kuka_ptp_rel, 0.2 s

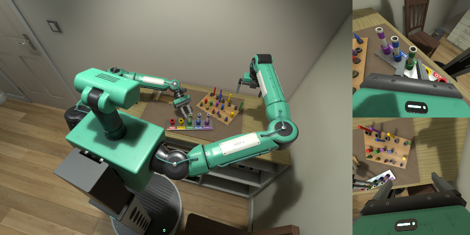R joints 113 53 -104 80 -77 97 -164, 649 -413 282, -1 0 -100, 18 -98 -1, 110. L joints 78 19 -95 86 -41 56 -84, 500 -119 93, -50 -70 -51, -80 59 -4, 30. Torso joints 648. Base. Camera -183 -379 1044, 53 27 -80, 44 -90 -1

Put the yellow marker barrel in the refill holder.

R: PTP_REL {A1 0.16, A2 -0.07, A3 0.05, A4 -0.15, A5 0.08, A6 0.21, A7 -0.07}
L: PTP_REL {A1 5.29, A2 0.57, A3 -2.57, A4 0.96, A5 -2.51, A6 2.07, A7 0.01}
SET_torso({t1 -2.3})
